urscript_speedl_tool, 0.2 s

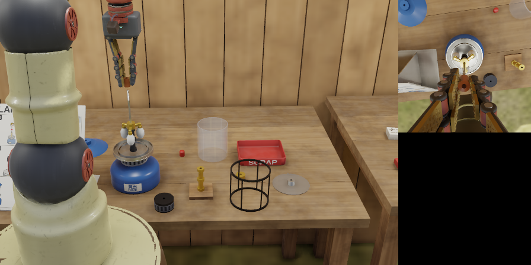R -205 484 1206, 0 100 1, 100 0 -8, 15. Base. Camera 825, -1 48 88, 100 1 0

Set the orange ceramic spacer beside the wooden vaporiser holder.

speedl(in_tool([0.019, 0.110, 0.001, 0.00, 0.00, 0.00]), a=5)
rq_move(238)
set_base([0.000, 0.000, 0.00])
